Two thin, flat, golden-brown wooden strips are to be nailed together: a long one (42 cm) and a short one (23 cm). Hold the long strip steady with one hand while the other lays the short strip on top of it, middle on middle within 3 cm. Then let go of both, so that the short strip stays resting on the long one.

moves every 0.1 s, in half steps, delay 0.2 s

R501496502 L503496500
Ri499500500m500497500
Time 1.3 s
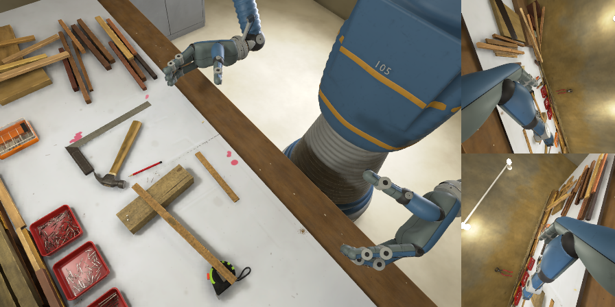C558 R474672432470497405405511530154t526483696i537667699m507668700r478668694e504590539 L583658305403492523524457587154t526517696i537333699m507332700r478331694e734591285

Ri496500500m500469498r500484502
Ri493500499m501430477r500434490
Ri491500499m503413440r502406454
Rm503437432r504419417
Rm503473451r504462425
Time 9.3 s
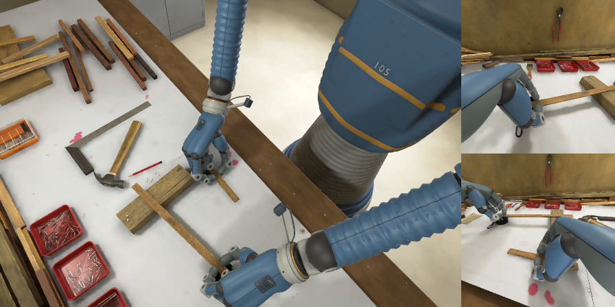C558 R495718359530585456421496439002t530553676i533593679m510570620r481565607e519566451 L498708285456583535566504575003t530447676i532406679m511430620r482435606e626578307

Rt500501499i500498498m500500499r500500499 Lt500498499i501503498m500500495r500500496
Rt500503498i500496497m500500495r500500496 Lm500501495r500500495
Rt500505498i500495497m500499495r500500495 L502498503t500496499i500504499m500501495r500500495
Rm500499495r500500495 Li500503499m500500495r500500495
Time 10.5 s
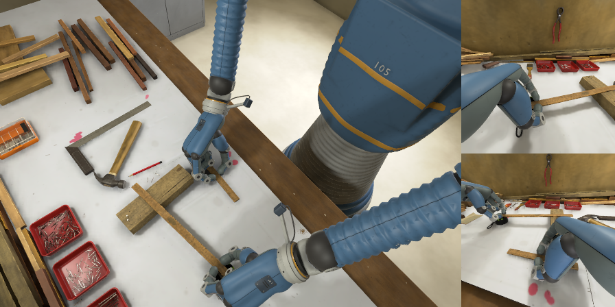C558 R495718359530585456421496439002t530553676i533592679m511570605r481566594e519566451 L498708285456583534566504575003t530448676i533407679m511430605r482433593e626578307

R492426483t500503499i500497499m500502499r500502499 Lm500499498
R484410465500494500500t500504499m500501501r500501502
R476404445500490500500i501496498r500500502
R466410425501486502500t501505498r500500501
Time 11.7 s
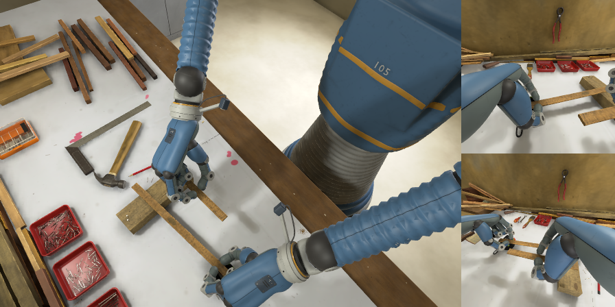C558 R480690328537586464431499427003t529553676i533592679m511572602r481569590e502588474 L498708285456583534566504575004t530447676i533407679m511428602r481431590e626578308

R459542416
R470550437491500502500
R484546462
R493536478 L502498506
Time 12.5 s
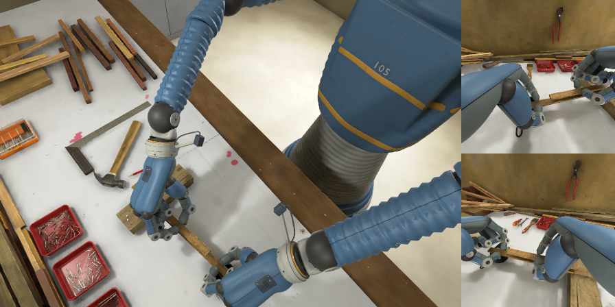C558 R470701309539585464435497424003t529553676i533592679m511572602r481569590e504615458 L498708285456583534566504575004t530447676i533407679m511428602r481431590e626578308

R504496502t501503499i500498499m500500501r500500502
R504498502501500502500m500499503r500499503
R506504501502500503500m500499505r500498504
R504510499504502505500r500498503
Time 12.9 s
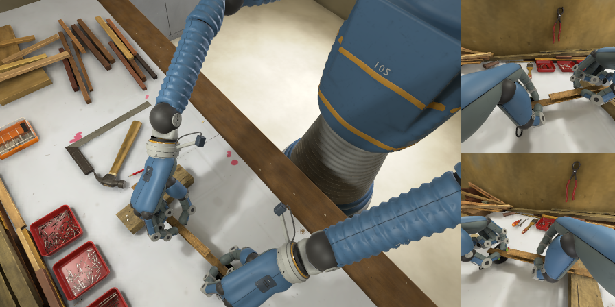C558 R470701309538585463434497425003t530553676i533592679m511571603r481568592e504615458 L498708285456583534566504575004t530448676i533407678m511428602r481431590e626578308

R504514499
R504514499502502503500
R504512502m500500502r500500501
R505510504
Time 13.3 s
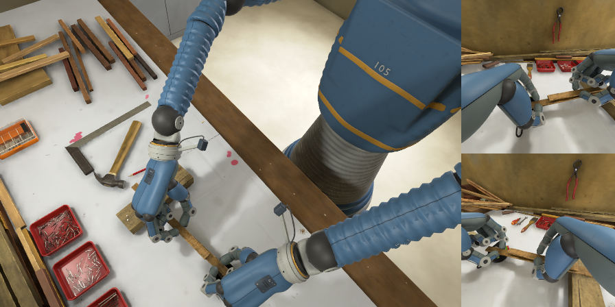C558 R470704309536586464434497425003t530553676i533593679m511571606r481567594e504614457 L498708285456583534566504575004t530448676i533407678m511428602r481431590e626578308

hold
hold
Ri501497499
R504500502t500504498i501496498m500500498r500501499
Rm500500496r500501498
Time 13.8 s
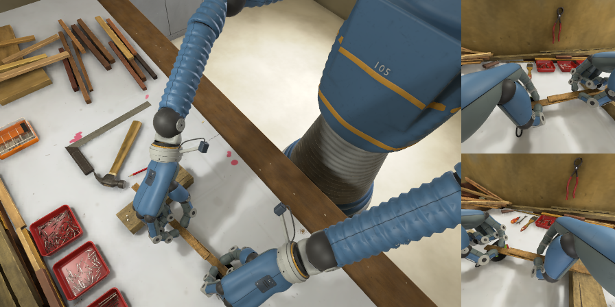C558 R470705309536586465434497425003t530553676i533593679m511571608r481567595e504615456 L498708285456583534566504575004t530448676i533407678m511428602r481431590e626578307

Rm500500497
Rt500501500i500499500m500500501r500499500
Rt500499500i500501500m500500503r500499502
Rt500498500i500503500
Rt500496500i500504500r500500501
Rt500495500i499505500
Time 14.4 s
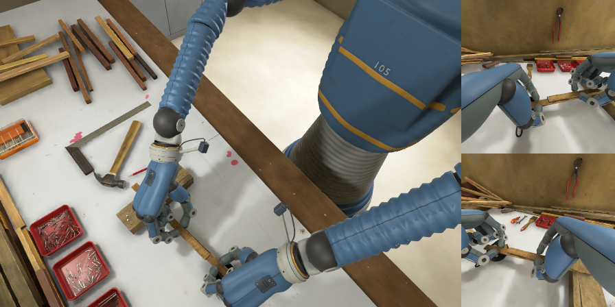C558 R470705309536586465434497425003t531553676i533593679m511571607r481567595e505615456 L498708285456583534566504575004t530448676i533407678m511428602r481431590e626578307

Rt499492502i499507500m500499506r500499505
Rt499492502m500499508r500498508
Rt499499500m500500509r500499508
Rt499503499m500500506r500499506
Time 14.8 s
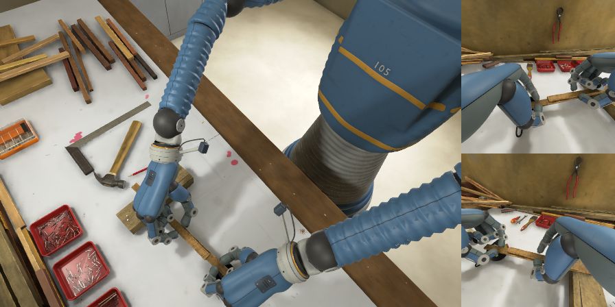C558 R470706309536586465434497425010t531548676i532598679m511571609r481566596e505615456 L498708285456583534566504575004t530448676i533407678m511428602r481431590e626578308

R502492503t499501499i499503500 Lt500495498i500503499
R502486503m500500502r500500502 Lt500498500i500501500
R504476505t500497500i499504500r500500501 Lt500501500i500499500
R505460506t500497500i499503500m500500501r500500501 Lt500503500i500498500
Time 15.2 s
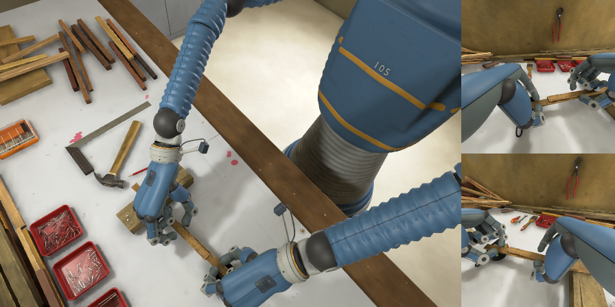C558 R470706309536586465434497425014t529547676i532603679m511570618r481564605e504615456 L498708285456583534566504575004t530448676i533407679m511428602r481431590e626578308

R508446511t501497500i500503500e499488506 Lt500504500i500496500
R510432520t500495500i499504500 Lt500505500i499495500
R512424529t500497500i500502499 Li499492500m500502508r501503507
R513424538t499493505i497509509 Lt500501500i499495500m500501509r500502508
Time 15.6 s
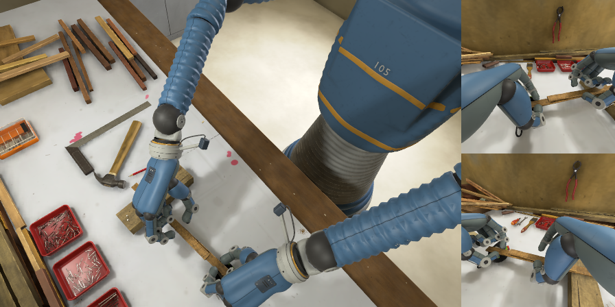C558 R471700310536586464434496425019t529543676i531607679m511570619r481564606e503609459 L498708285456583535566503575009t530451676i533404679m511428602r481431590e626578307

R517426542t499490516i496516521 L502492503m500500509r500502508
R518432551t500485521 L502484503t500501500i500497500m500500509r500501509
R521436554t500489516 L505470504t500502500m500501508r501502508
R521442554t497489508 L511446504t500504500i499495500m500501507
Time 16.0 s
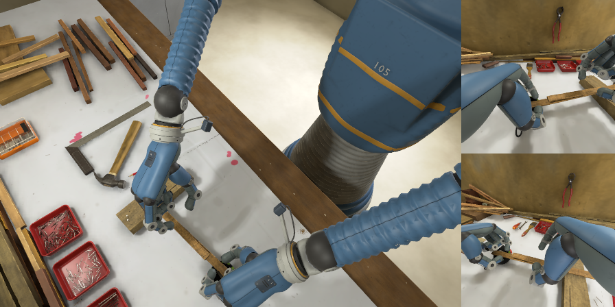C558 R473688316535586464433496426037t528533687i527622695m511570619r481564606e502596467 L498708285456583535566503575013t530453676i532398679m511429611r481434599e626578307

R521448552t498498501e492482543 L520428507i499497500
R519458548t500499499 L537410512t500506500i499495500r500500501
R517466542t500502499 L553404518499502498500t500503500i500498500
R515472536 L570406520t500507504i498491508
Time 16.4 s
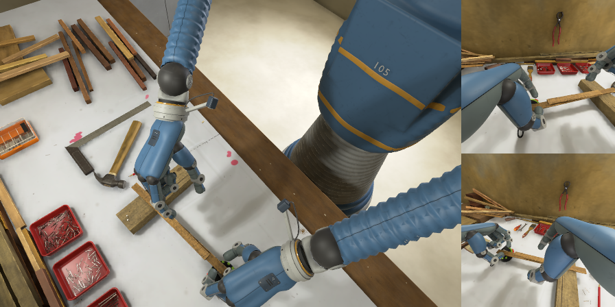C558 R476678325535586463433495426049t526523699i526625700m511570619r481564606e501586477 L501699285455583534565504576018t530456676i531393679m511430619r482436606e630568309

R512476529 L580414523t499509515i497488520e564430502
R511482522 L584426525t498515521i497489518
R508488514 L582436526
R506492508 L567454522t497512508i499496503
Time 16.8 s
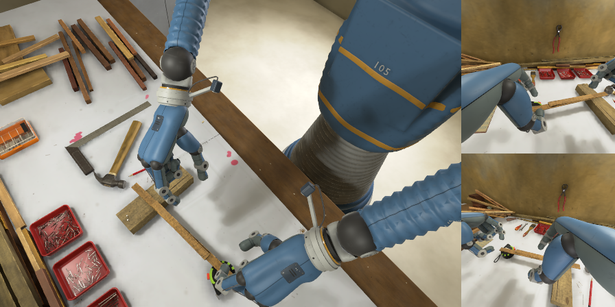C558 R478674331535586464433496425048t527524698i526625700m511570619r481564606e501582483 L512683287455583533565505576034t529466686i528380694m511430620r482436606e640551314

R504496505500500500500 L549468516t498504501
L527484512t500503500
Lt502498499
R503496500 Lt501498500
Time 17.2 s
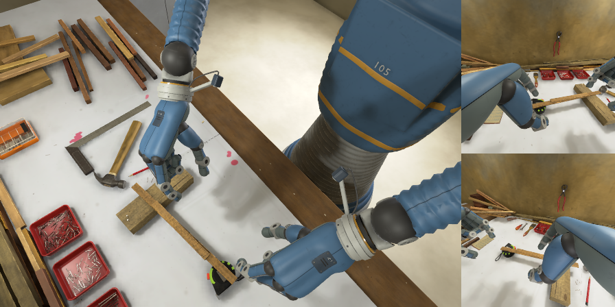C558 R478673333535586464434496425047t527524698i526625700m511570619r481564606e501582484 L523676290455583533565505576049t526478698i527375700m511430620r482436606e648543315

hold
Lt499499500
hold
hold
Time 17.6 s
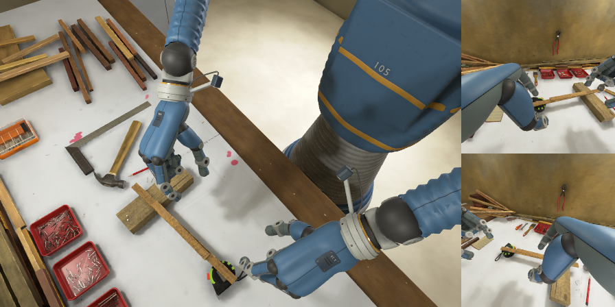C558 R478673333536586464434496425047t527524698i526625700m511570619r481564606e501582484 L524675290456583534566504575048t527476698i527375700m511430620r482436606e649544314

R504496502
hold
hold
R504496502
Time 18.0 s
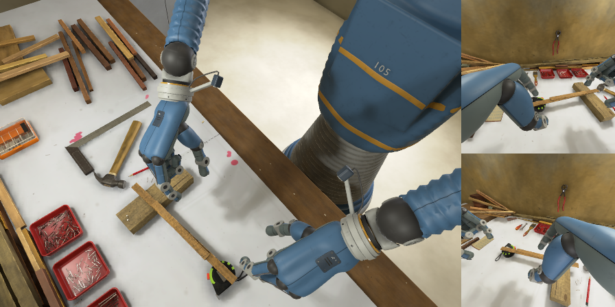C558 R478673333536586464434496425047t527524698i526625700m511570619r481564606e501582484 L524675291456583534566504575047t527476698i527375700m511430620r482436606e649544313

hold
hold
hold
hold
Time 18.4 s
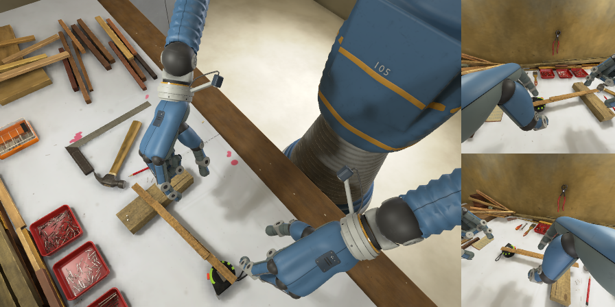C558 R478673333535586464434496425047t527524698i526625700m511570619r481564606e501582484 L524675291456583534566504575047t527476698i527375700m511430620r482436606e649544313

hold
hold
hold
hold
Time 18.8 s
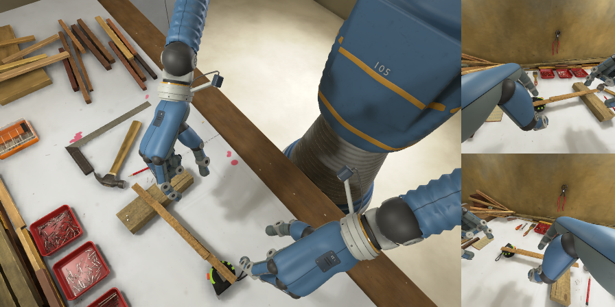C558 R478673333535586464434496425047t527524698i526625700m511570619r481564606e501582484 L524675291456583534566504575047t527476698i527375700m511430620r482436606e649544313

done
